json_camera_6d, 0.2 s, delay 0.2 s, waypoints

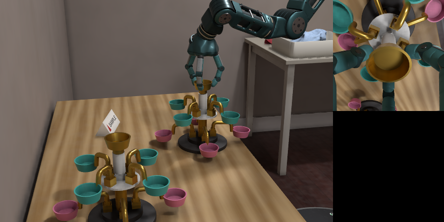R 116 -88 1382, 2 95 32, 70 22 -68, 49, tips 0 -32 152, 28 16 152, -29 17 152. Base. Camera 598, -2 -94 -34
{"arm": {"position": [0.116, -0.088, 1.382], "rotation": [0.717, -0.236, 0.655, 0.696, 0.219, -0.683], "gripper": 0.049, "thumb": [0.000, -0.032, 0.152], "index": [0.028, 0.016, 0.152], "middle": [-0.029, 0.017, 0.152]}, "base": [0.000, 0.000, 0.000]}

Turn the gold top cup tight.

{"arm": {"position": [0.116, -0.088, 1.382], "rotation": [0.999, -0.033, 0.043, 0.051, 0.330, -0.943], "gripper": 0.034, "thumb": [0.000, -0.025, 0.150], "index": [0.017, 0.010, 0.148], "middle": [-0.018, 0.010, 0.148]}, "base": [-0.001, 0.000, 0.001]}
